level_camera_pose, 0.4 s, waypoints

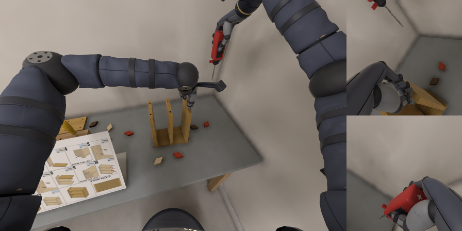R 198 187 572, 0 100 0, -25 0 97, 34, tips 25 29 122, 23 79 125, 4 78 125, -12 65 120, -27 73 109. L 74 373 411, -1 100 0, -26 0 -97, 0, tips 15 -38 124, 24 -51 126, 6 -53 125, -10 -41 63, -21 -39 58. Base. Head 0 47. Camera 670, 0 73 68, 100 0 0
R549547393500600500475500597034t500500500i500500500m500500500r500500500l500500500 L518593353499600500474500403000t500500500i500500500m500500500r500500500l500500500 B500500500 E500500

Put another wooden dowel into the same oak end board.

R549546393500600500475500597019t501546472i498464489m501488497 L519594353t500499499i500502499m500501500
